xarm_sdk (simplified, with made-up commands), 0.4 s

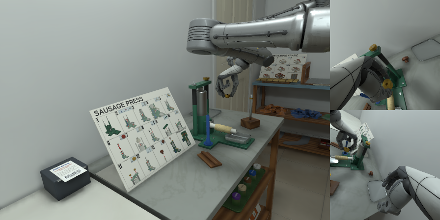R 614 -382 1053, 0 0 -100, 71 70 0, 45, tips 14 20 134, 25 81 135, 7 81 135, -11 43 71. L 536 -62 950, 1 -1 -100, -95 -30 0, 23, tips 15 -29 134, 26 -69 136, 7 -67 135, -11 -46 60. Base. Camera 108 899 1202, 63 -72 -30, -77 -64 -7
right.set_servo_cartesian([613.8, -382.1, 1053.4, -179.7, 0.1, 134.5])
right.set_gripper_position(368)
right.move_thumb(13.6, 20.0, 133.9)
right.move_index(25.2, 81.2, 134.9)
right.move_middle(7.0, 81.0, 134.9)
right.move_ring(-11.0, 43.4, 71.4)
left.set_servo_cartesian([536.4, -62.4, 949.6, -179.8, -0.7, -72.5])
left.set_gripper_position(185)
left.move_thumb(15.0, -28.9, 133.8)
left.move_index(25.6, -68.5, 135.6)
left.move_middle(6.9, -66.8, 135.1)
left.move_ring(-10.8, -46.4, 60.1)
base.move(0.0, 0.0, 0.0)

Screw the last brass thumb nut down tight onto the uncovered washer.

right.set_servo_cartesian([613.6, -382.3, 1053.6, -179.7, 0.1, 134.5])
right.set_gripper_position(364)
right.move_thumb(13.9, 20.4, 133.8)
right.move_index(25.7, 80.9, 134.9)
right.move_ring(-11.0, 43.4, 71.5)
left.set_servo_cartesian([570.7, -23.9, 1035.7, -180.1, 0.0, -56.3])
left.set_gripper_position(61)
left.move_thumb(16.0, -46.6, 128.9)
left.move_index(24.1, -58.4, 132.5)
left.move_middle(6.6, -60.3, 132.0)
left.move_ring(-10.8, -45.8, 60.4)
